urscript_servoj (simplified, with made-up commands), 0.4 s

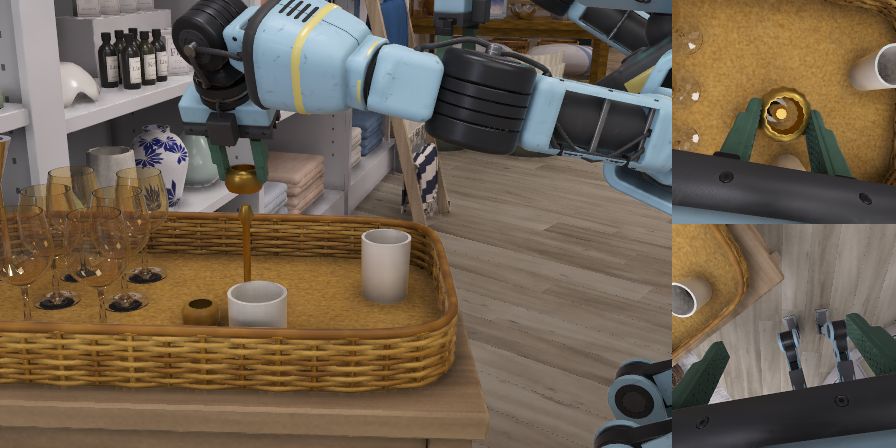R joints 157 0 -85 74 -62 102 -101, 470 64 310, 0 0 -100, 0 -100 0, 110. L joints -33 127 78 54 123 -92 108, 634 434 215, 11 -44 -89, -97 -25 0, 41. Torso joints 229. Camera 93 1291 483, 41 -86 -32, -90 -43 1
right: servoj([2.7413, 0.0033, -1.4826, 1.2985, -1.0902, 1.7791, -1.7710])
right: rq_move(0)
left: servoj([-0.5722, 2.2208, 1.3624, 0.9458, 2.1479, -1.6104, 1.8861])
left: rq_move(161)
set_torso([0.229])

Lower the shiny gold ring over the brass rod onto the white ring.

left: servoj([-0.5804, 2.2106, 1.3583, 0.9643, 2.1457, -1.5930, 1.8873])
left: rq_move(172)
